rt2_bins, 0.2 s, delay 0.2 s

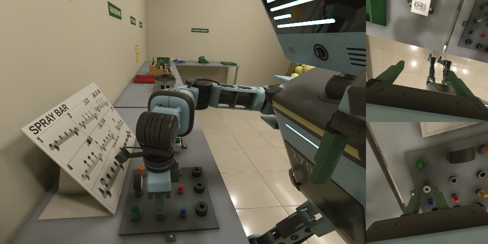R 531 18 922, 0 -1 -100, 1 -100 1, 33. L 316 245 1147, 0 0 -100, 0 -100 0, 110. Base. Camera 521 351 1303, -11 -90 -42, -99 10 4

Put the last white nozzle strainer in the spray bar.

0 127 128 123 128 128 128 178 128 128 128 128 128 128 0 128 128 128
